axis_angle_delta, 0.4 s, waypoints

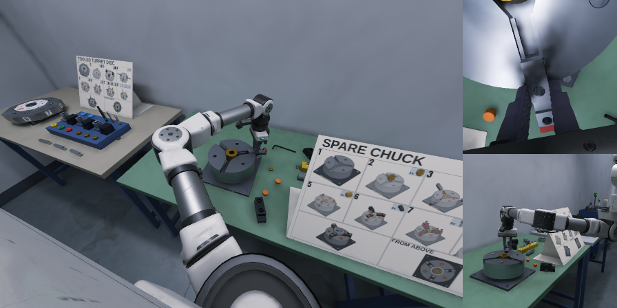R 796 113 121, 0 0 -100, 86 51 0, 22. Base. Camera 247 29 615, 67 25 -70, 35 -94 0

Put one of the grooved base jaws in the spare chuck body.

position: -2.1 3.5 0.1; rotation: -0.49 0.83 0.26 0.2; gripper: 0.0
base: 0.0 0.0 0.0
